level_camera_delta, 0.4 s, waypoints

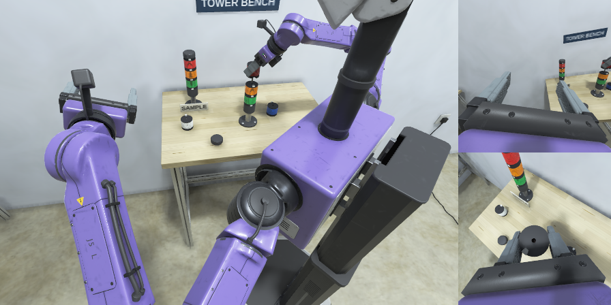R 99 440 867, -51 80 32, 54 0 84, 51. L -249 282 444, -22 7 97, 92 34 18, 94. Base. Camera 1541, 2 72 69, 100 -3 0

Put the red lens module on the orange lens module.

R501533500500500500483 L500500500 B500500500
